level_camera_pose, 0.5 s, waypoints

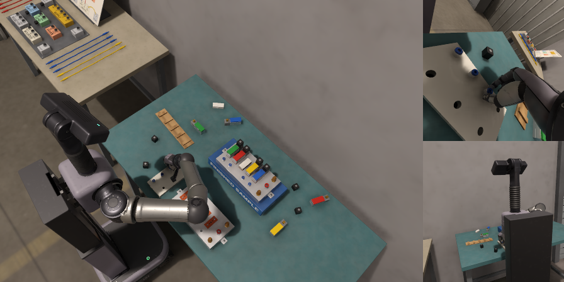R -145 1442 706, 0 100 0, -76 0 65, 2, tips 13 29 104, 13 51 105, 5 36 60, -8 34 53. Base. Camera 2323, 3 86 51, 100 -4 0
R464861426500600500424500565002t500500500i500500500m500500500r500500500 B500500500

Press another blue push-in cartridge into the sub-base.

R466851420500600500422500563000t501511496i501488496m500500496r500500498
